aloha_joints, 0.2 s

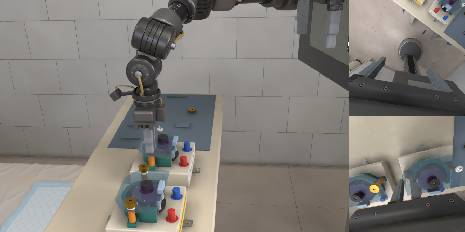R joints 96 -10 -116 54 -71 21 -6, 604 2 112, 0 0 -100, -31 -95 0, 17. L joints 143 27 -83 144 -59 51 -135, 256 142 403, 0 0 -100, 0 -100 0, 110. Torso joints 828. Base. Camera 684 932 623, -14 -90 -42, -98 18 -4
[2.504, 0.471, -1.444, 2.511, -1.037, 0.887, -2.356, 1.00, 1.680, -0.179, -2.029, 0.937, -1.234, 0.362, -0.103, 0.15, 0.828, 0.000, 0.000, 0.000]

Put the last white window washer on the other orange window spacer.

[2.504, 0.471, -1.444, 2.511, -1.038, 0.887, -2.356, 1.00, 1.666, -0.182, -2.037, 0.926, -1.225, 0.357, -0.108, 0.00, 0.828, 0.000, 0.000, 0.000]
